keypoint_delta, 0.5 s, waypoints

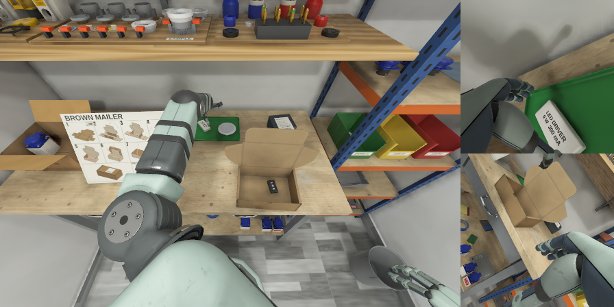R 402 492 -25, -7 97 22, -36 -22 90, 81, tips 12 -9 104, 17 85 106, 3 88 105, -11 89 102. L -151 601 716, 9 100 4, 56 -1 -83, 81, tips 13 19 99, 18 -98 99, 3 -98 100, -11 -99 97. Base. Head 41 52. Camera 1550, 0 79 62, 100 0 0

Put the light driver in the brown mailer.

R500500500498499504501501496t500501500i500504499r500500500 L504536500501499501499499500t500501500i500500500m500500500r500500500 B500500500
